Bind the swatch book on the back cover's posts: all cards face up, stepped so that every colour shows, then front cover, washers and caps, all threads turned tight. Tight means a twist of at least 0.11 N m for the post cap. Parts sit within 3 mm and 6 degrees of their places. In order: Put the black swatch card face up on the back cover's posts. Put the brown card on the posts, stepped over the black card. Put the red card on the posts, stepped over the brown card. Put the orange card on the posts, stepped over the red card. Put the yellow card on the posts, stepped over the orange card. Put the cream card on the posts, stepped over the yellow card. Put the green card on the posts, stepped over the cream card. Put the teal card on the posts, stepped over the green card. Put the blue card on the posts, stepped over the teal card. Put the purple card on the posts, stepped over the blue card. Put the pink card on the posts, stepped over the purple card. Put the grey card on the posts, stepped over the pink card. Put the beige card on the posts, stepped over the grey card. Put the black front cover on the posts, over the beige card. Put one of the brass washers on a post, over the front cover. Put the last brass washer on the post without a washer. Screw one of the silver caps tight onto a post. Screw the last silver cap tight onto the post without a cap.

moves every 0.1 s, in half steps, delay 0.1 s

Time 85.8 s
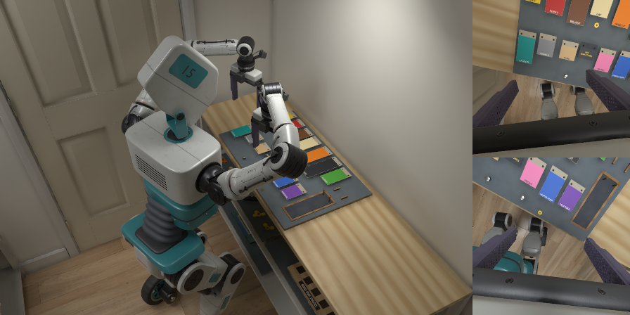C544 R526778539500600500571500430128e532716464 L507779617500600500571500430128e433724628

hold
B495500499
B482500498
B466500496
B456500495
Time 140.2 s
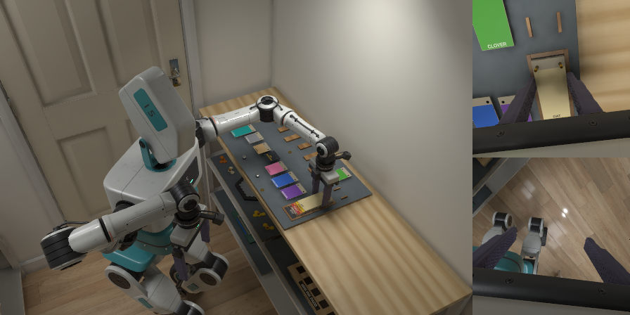C544 R465778430500600500460500408128e398716396 L574831531500600500541500409067e526763588

hold
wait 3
L504466505
L510436513
L531450542e495480506
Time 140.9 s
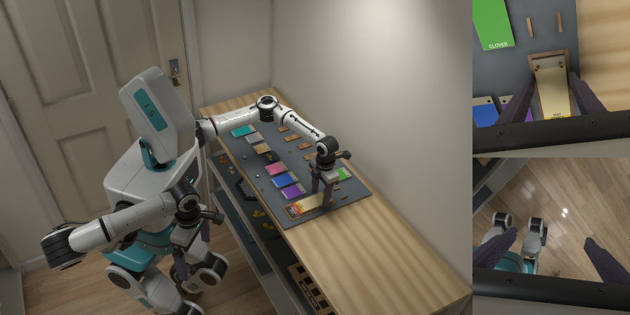C544 R465778430500600500460500408128e398716396 L575828531500600500541500409065e526762588

L555484574e492492513
L564500590e496500511
L564502590
L564508587
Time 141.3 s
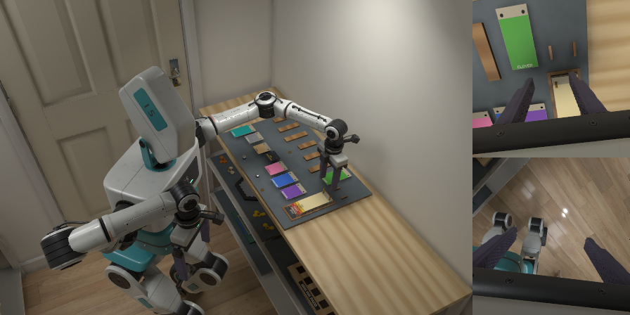C544 R465778430500600500461500408128e398715396 L585822545499600500541500409065e525760590

L561518582
L548530564
L531534542
L517522520
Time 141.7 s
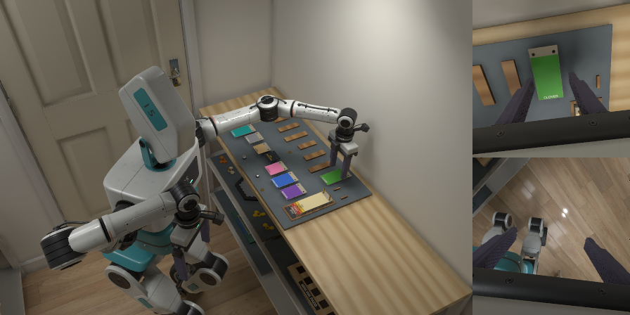C544 R465778430500600500460500408128e398715396 L597825562499600499541500409065e527763587

hold
hold
L500500500
L500502500
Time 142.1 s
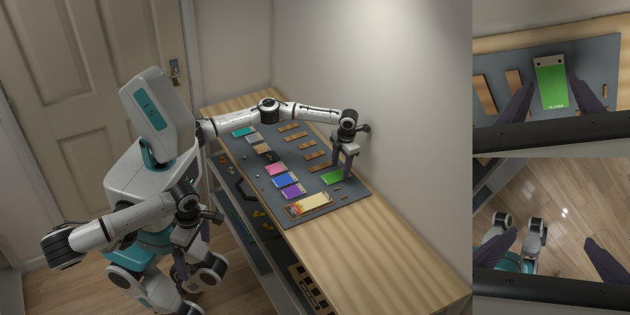C544 R465778430500600500460500408128e398715396 L599828565500600500541500409065e527764586

L500514500
L500524500
L502524499
L502516499
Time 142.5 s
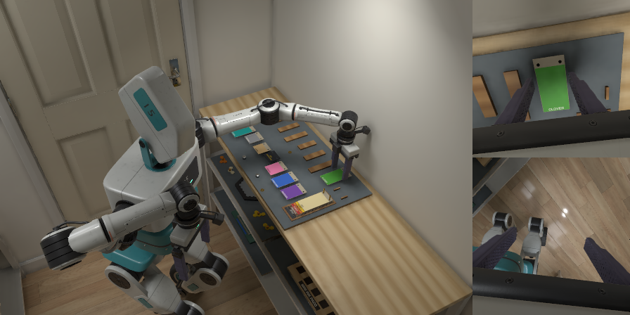C544 R465778430500600500460500408128e398715396 L599831565500600500541500409065e527765586

L500508500
hold
hold
L500500500500500500495
